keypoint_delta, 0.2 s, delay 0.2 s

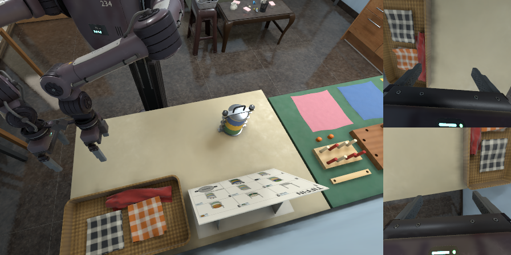R -473 627 252, 5 98 -20, 24 -21 -95, 110. L -327 628 289, 5 98 -20, -23 21 95, 110. Base. Camera 844, 1 86 51, 100 -1 0

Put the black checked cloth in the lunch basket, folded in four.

R500500500500500499500500499 L501500500499500500499501500 B502501500
